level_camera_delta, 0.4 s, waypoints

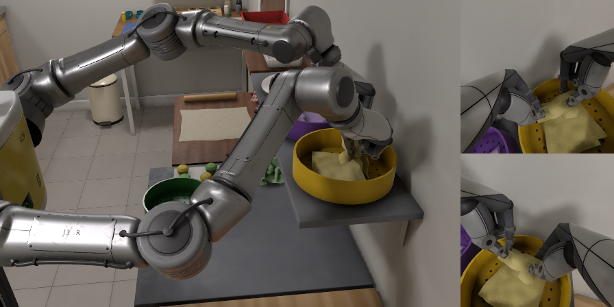R 249 493 781, -5 90 43, 100 5 2, 0, tips 17 42 134, 18 58 135, 7 48 70, -11 46 62. L 248 481 850, -6 97 -22, -100 -5 5, 0, tips 18 -45 134, 18 -60 135, 7 -49 68, -11 -47 60. Base. Camera 919, -1 54 84, 100 3 0

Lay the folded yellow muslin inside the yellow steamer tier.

R473519500496494515500t500506498i501494498m500500500r500500499 L467523501498494514501t501486495i503514495m500500500r500501500 B500500500
